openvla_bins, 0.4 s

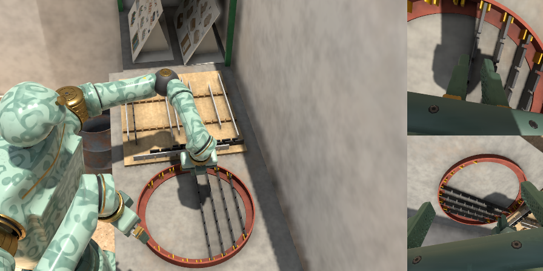R -186 213 971, 11 48 87, -80 -48 36, 110. L -22 121 1365, -8 46 89, 99 -10 14, 17. Base. Camera 1176, 3 -68 -74

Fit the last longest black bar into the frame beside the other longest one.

128 128 128 128 128 128 255 114 73 178 114 128 125 39 128 128 128
